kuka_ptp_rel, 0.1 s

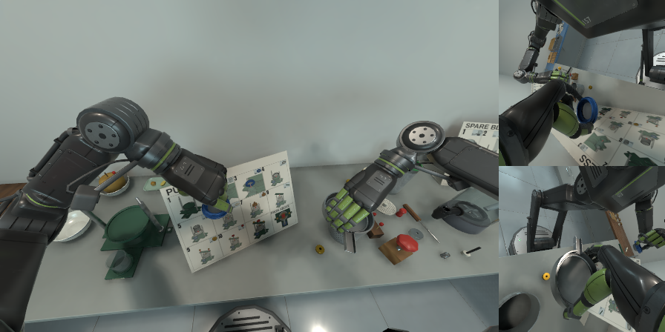R joints 74 80 -69 113 127 -90 -98, 326 -295 232, 15 12 -98, -62 78 0, 96, tips 16 -20 119, 21 114 119, 4 114 121, -12 109 120, -28 106 101. L joints 70 37 -45 126 104 -86 -39, 324 50 316, 27 -15 -95, 50 87 1, 33, tips 15 -15 124, 15 -81 125, 6 -45 64, -10 -43 56, -22 -42 51. Torso joints 452. Base. Camera 105 -8 627, 73 -6 -68, -8 -100 0

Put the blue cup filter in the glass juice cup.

R: PTP_REL {A1 0.68, A2 -0.27, A3 0.56, A4 1.94, A5 0.50, A6 -2.01, A7 -0.73}
L: GRIP(18.6)
